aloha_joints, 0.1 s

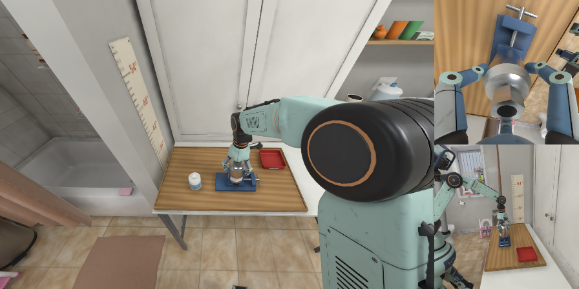R joints -23 25 93 -4 54 -149, 474 201 998, 1 0 -100, -99 10 -1, 69, tips 0 -42 146, 39 21 146, -37 19 146. Torso joints 278. Base. Camera 55 224 1533, 72 12 -69, 16 -99 0
[-0.399, 0.437, 1.628, -0.067, 0.943, -2.605, 0.49, 0.000, -0.042, 0.146, 0.039, 0.021, 0.146, -0.037, 0.019, 0.146, 0.278, 0.000, 0.000, 0.000]

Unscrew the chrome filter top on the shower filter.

[-0.403, 0.430, 1.641, -0.075, 0.938, -2.902, 0.38, 0.000, -0.015, 0.137, 0.004, 0.001, 0.132, 0.000, 0.005, 0.130, 0.278, 0.000, 0.000, 0.000]
